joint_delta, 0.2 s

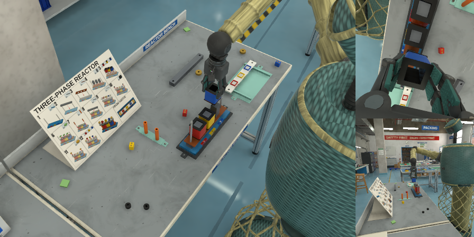R joints 125 59 46 138 -88 -69 -10, 499 -243 195, 1 0 -100, 99 -14 1, 54. Torso joints 704. Base. Camera 153 737 1253, 29 -57 -77, -89 -46 0

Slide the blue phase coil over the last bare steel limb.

R490504488516478506511485 B500500500
